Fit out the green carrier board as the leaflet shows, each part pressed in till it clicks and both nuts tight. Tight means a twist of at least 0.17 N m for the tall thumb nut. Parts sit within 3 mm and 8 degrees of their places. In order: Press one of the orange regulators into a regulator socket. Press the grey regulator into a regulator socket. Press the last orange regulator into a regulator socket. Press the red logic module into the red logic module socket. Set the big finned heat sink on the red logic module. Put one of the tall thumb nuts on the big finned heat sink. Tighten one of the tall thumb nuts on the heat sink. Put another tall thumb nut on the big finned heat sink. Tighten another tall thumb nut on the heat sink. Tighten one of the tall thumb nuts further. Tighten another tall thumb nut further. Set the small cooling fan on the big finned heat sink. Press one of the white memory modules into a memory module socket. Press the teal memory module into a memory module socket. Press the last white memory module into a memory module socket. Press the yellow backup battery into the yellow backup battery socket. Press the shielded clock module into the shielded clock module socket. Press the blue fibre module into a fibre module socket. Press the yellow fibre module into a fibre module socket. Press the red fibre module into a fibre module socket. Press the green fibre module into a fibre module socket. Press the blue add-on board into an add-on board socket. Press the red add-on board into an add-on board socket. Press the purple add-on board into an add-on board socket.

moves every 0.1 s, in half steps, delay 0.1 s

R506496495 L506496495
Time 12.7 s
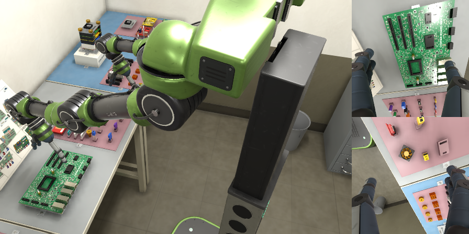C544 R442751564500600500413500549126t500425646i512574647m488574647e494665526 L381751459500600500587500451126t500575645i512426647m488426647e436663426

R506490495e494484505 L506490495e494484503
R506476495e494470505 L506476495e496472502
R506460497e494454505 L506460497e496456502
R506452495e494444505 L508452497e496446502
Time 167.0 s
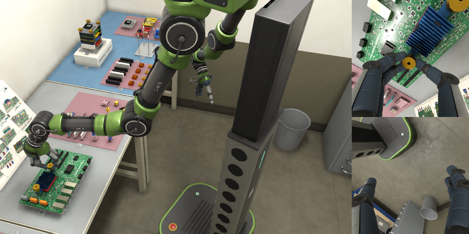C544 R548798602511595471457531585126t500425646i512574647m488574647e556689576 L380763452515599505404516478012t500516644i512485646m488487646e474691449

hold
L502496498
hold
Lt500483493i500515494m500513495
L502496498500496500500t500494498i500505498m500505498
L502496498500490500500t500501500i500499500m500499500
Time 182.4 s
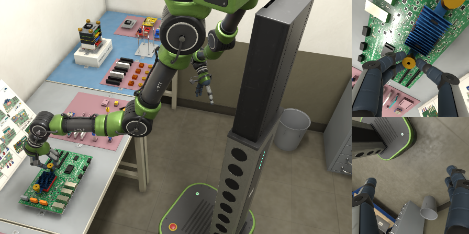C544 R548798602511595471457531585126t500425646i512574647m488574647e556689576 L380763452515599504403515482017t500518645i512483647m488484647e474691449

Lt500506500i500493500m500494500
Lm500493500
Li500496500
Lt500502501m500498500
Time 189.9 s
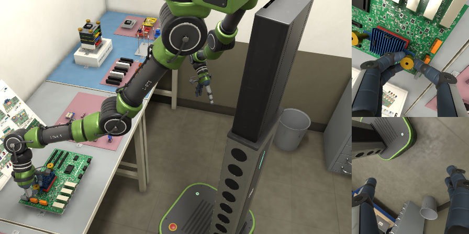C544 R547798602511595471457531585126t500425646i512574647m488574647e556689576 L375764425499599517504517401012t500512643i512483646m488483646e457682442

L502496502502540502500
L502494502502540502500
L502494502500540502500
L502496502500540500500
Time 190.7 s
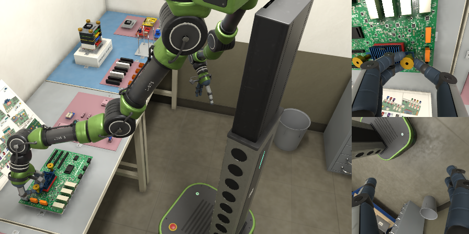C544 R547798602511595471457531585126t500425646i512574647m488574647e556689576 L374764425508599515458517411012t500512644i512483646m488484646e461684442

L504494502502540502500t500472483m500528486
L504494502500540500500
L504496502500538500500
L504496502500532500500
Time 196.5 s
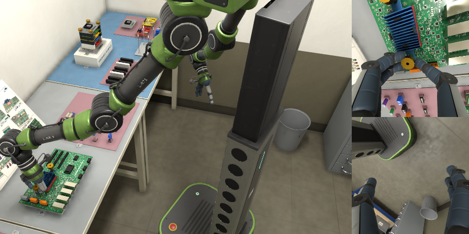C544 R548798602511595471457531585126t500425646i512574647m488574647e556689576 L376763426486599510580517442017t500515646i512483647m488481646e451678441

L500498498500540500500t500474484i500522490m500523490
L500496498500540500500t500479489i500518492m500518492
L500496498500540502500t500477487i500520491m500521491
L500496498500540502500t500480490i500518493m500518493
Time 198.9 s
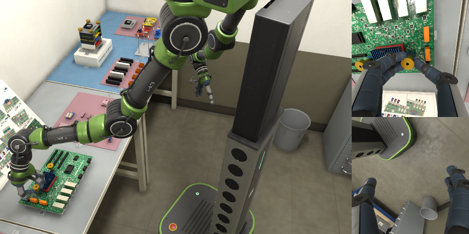C544 R547798602511595471457531585126t500425646i512574647m488574647e556689576 L374763425509599515451517415012t500513643i512485646m488483646e462685442

L500496504500540500500
L500496504500540500500
L500496504500540502500
L502496504502540500500
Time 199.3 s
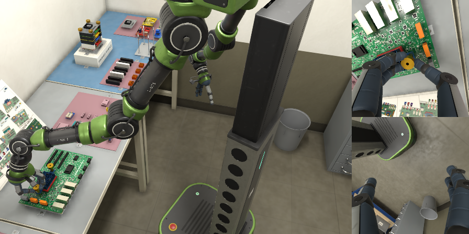C544 R547798601511595471457531585126t500425646i512574647m488574647e556689576 L374763426512599512431517429011t500513643i512485646m488483646e463686442

L502496504502540500500
L502496504500540500500
L502496504500540500500
L502496504500538500500
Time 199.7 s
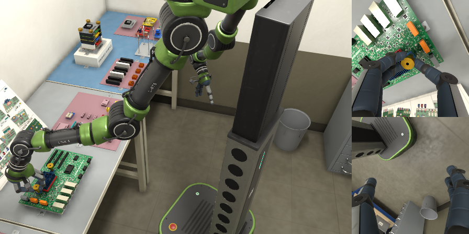C544 R547798601511595471457531585126t500425646i512574647m488574647e556689576 L374763426515598509416517448011t500513643i512485646m488484646e464686441

L502496502502526500500
Lt500472484i500526487
hold
hold
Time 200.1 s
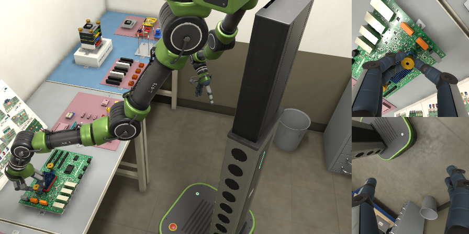C544 R547798602511595471457531585126t500425646i512574647m488574647e556689576 L373763426516598507409517463011t500513643i512485646m488484646e464686441

L502496502500502500500
Lt500478489i500521490m500519491
L504496502500498500500t500492497i500507498m500507498
L504496500500492500500t500501500i500499500m500499500
L504496500500480500500t500502500i500498500m500498500
L504496498500464500500t500502500i500497500m500497500
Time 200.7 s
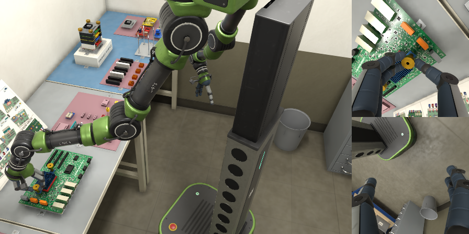C544 R548798602511595471457531585126t500425646i512574647m488574647e556689576 L373763426516599507410517460015t500515644i512483647m488483646e464686441

L506498497500438500500t500503500i500496500m500496500
L506498497500414500500t500506501i500495500m500495500
L508498497500392500500t500508501i500496500m500497500
L508498495500378500500t500507501m500498500
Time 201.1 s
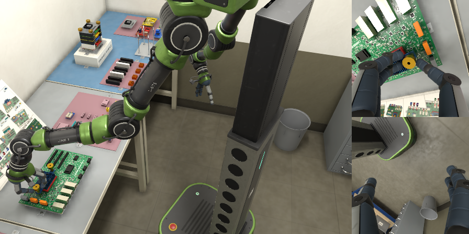C544 R548798602511595471457531585126t500425646i512574647m488574647e556689576 L374763426512598513433518428025t500520645i512478647m488478646e464686442

L508498495498372500500t500503501
L506498497498370500500
L506498499498370500500
L508498501498368500500
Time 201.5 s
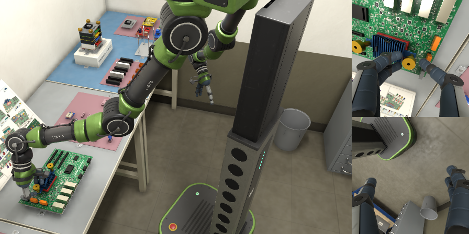C544 R548798602511595471457531585126t500425646i512574647m488574647e556689576 L375763426499598518502518402031t500525646i512477647m488477646e459683442

L508498501500368500500
L506498501500368500500
L506498503500370498500
L507496505500370498500
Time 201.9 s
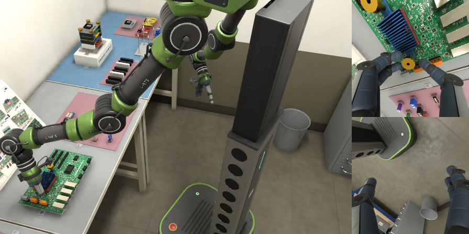C544 R548798602511595471457531585126t500425646i512574647m488574647e556689576 L375763426486598511573518433031t500525646i512476647m488477646e453679441

L505496506500370498500
L504498504500368500500
L500498504500368500500
L503498506500368500500
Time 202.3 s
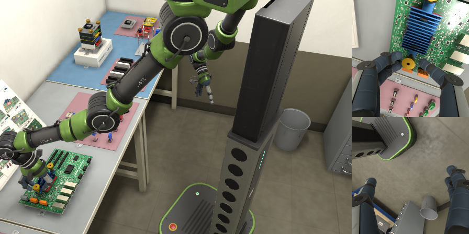C544 R547798602511595471457531585126t500425646i512574647m488574647e556689576 L376763427483598498598517506031t500525646i512476647m488477646e449676439

L500496504500368500500
L501500506502368500500t500501500
L498500504502370500500
L496500502500370500500
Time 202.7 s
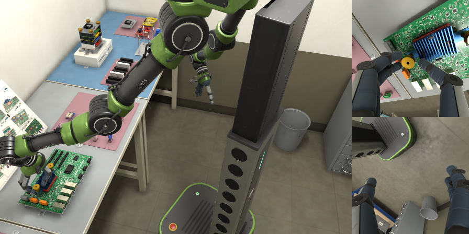C544 R548798602511595471457531585126t500425646i512574647m488574647e556689576 L375763428490598486564517575030t500524645i512476647m488477646e450676437

L492498503500368502500
L484498503498370504500
L474498502499378506500t500502501
L466498499499390508500t500503501
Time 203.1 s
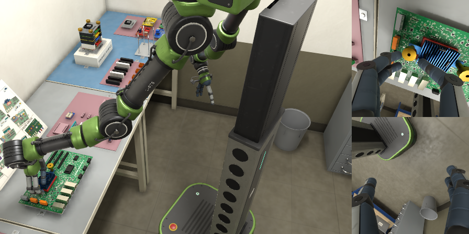C544 R549798601511595471456531584126t500425646i512574647m488574647e556689576 L379763428506598483494517598028t500522645i512476647m488477646e456681436

L457498494497412508500t500505501
L453496488497434510500t500508502
L450494482495460511500t500511503
Lt500515504
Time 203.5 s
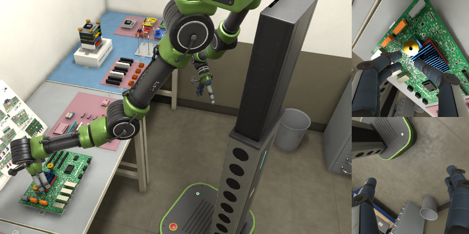C544 R549798602511595470457531585126t500425646i512574647m488574647e556689576 L381764431515598488450518584021t500515643i512476647m488477646e461684438

Lt500518504
Lt500520504
L448492477t500522504
L444492475t500508504i500505500m500503500
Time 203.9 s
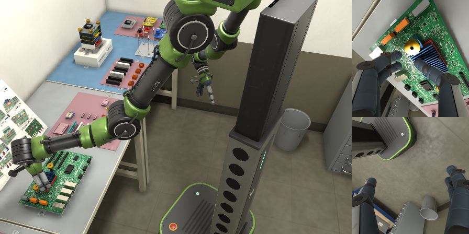C544 R549798602511595470457531585126t500425646i512574647m488574647e556689576 L381764431515598489446518582022t500516643i512476647m488477646e461684438

L421490465490496519500t500502503m500504500
L399488453486496523500t500501502i500505500m500504500
L490508497500500498500t500509502i500501500m500501500
L491508495t500513503i500499500
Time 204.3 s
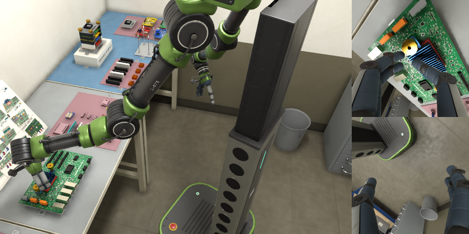C544 R549798602511595470457531584126t500425646i512574647m488574647e556689576 L380764432516598490447517583013t500511643i512481647m488480646e460684438

Lt500515503
Lt500516504
L491506491t500518505
Lt500519505
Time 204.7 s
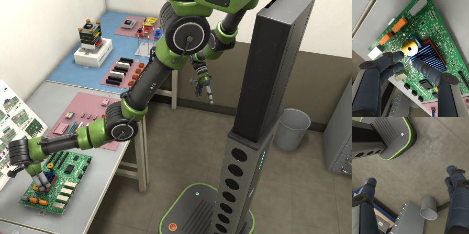C544 R547798601511595471456531584126t500425646i512574647m488574647e555689576 L381764431518598491447517583016t500513642i512480647m488480646e461684438

L491504493t500520505
L493502495t500521505
L496498496498500502500t500520505
L504498498
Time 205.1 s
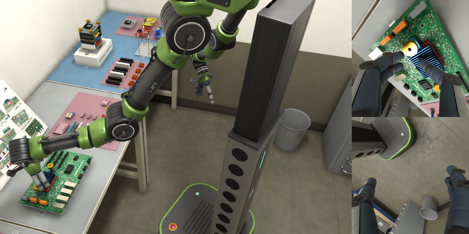C544 R548798602511595470457531584126t500425646i512574647m488574647e556689577 L379763431516598490446517583026t500523645i512480647m488480646e462685438

L508490497
L508484499
L506480499t500504501
L502478498t500492499
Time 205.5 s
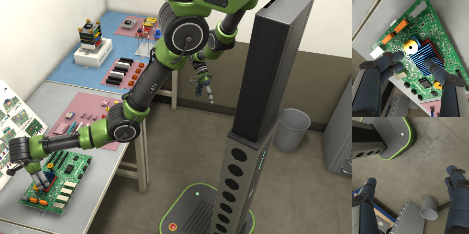C544 R547798602511595471457531585126t500425646i512574647m488574647e556689576 L380761431516598490446517583038t500535648i512480647m488480646e464686438

L502484498t500488498
Lt500489498
Lt500493498
hold
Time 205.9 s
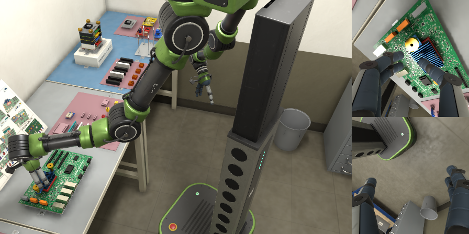C544 R548798602511595471457531585126t500425646i512574647m488574647e556689576 L380759431516598490446517583026t500523646i512480647m488480646e464686439

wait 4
L500498500
hold
hold
hold
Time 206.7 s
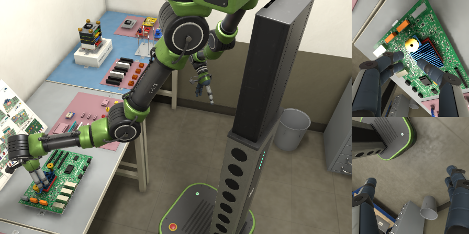C544 R548798602511595471457531585126t500425646i512574647m488574647e556689576 L380759431516598490447517583024t500521646i512480647m488480646e464686439

L503480508t500504500i500497500m500496500
L504462522498500502500
L503450554496502504500t500503500i500497500
L504452584495502509500
